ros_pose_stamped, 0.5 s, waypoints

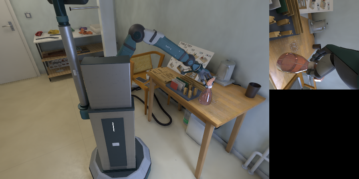R 10 -642 941, -49 -36 -79, 59 -81 0, 31, tips 15 22 124, 23 63 123, 6 75 126. Base. Camera -799 -105 1475, 83 -4 -56, -6 -100 -2
pose: {position: {x: 0.0105, y: -0.6423, z: 0.9413}, orientation: {x: 0.899, y: 0.294, z: -0.308, w: 0.101}}
gripper: {position: 0.0312}
thumb: {thumb_x: 0.0154, thumb_y: 0.0223, thumb_z: 0.1240}
index: {index_x: 0.0231, index_y: 0.0625, index_z: 0.1233}
middle: {middle_x: 0.0063, middle_y: 0.0746, middle_z: 0.1260}
base: {forward: 0.0000, left: 0.0000, turn_left: 0.000}

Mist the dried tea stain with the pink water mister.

pose: {position: {x: 0.0104, y: -0.6425, z: 0.9448}, orientation: {x: 0.898, y: 0.295, z: -0.309, w: 0.101}}
gripper: {position: 0.0162}
thumb: {thumb_x: 0.0150, thumb_y: 0.0444, thumb_z: 0.1180}
index: {index_x: 0.0225, index_y: 0.0593, index_z: 0.1221}
middle: {middle_x: 0.0058, middle_y: 0.0547, middle_z: 0.1191}
base: {forward: 0.0004, left: 0.0000, turn_left: 0.000}
